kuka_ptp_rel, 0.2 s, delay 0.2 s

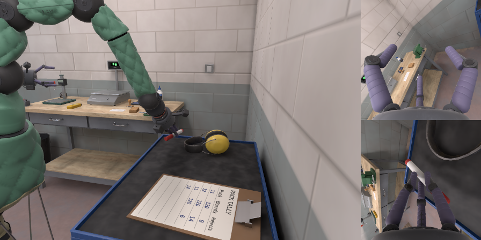R joints 59 5 47 86 111 22 57, 421 -606 67, 66 -20 -72, -60 -72 -34, 19. L joints 19 11 32 112 100 63 -2, 533 97 280, 60 -80 -7, -78 -56 -27, 102. Torso joints 392. Camera -477 -855 391, 93 23 -28, 24 -97 0

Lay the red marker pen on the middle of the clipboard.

R: PTP_REL {A1 0.06, A2 -0.08, A3 -0.04, A4 0.10, A5 -0.13, A6 0.04, A7 0.09}
R: GRIP(0.4)
